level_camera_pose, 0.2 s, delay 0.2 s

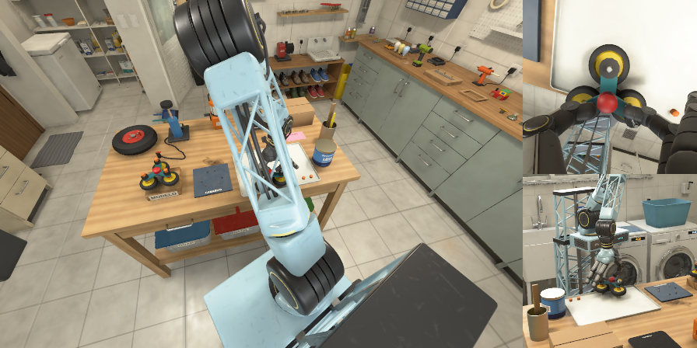R 50 735 637, -7 100 -4, 87 8 48, 41, tips 0 -33 157, 30 125 157, 0 31 160, -30 124 157. Camera 1711, 0 76 65, 100 0 0
R512684409493600496587508548041t500500500i500500500m500500500r500500500

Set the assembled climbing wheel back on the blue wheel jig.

R512674409494600496585507553041t500500501m500500501
